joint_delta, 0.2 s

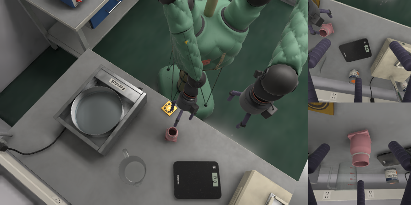R joints 4 -12 77 88 -96 34 87, 464 -253 905, 39 -29 -87, 17 95 -24, 102. L joints -32 42 5 67 -17 78 38, 555 -83 1189, 0 0 -100, 0 100 0, 102. Torso joints 279. Camera 738 -428 1902, -35 7 -93, 18 98 1

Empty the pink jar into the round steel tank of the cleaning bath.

R518510553437423513550500
